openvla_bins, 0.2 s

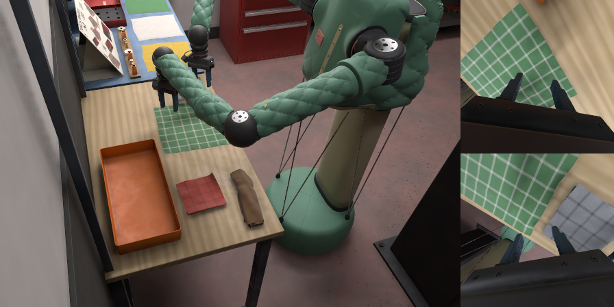R -123 -313 1784, 4 85 52, -85 -24 46, 58. L -251 -193 1652, 1 82 57, -85 -29 44, 58. Base. Camera 2011, 5 -69 -72

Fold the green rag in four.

121 129 126 134 109 118 134 142 139 119 136 109 118 134 128 128 128
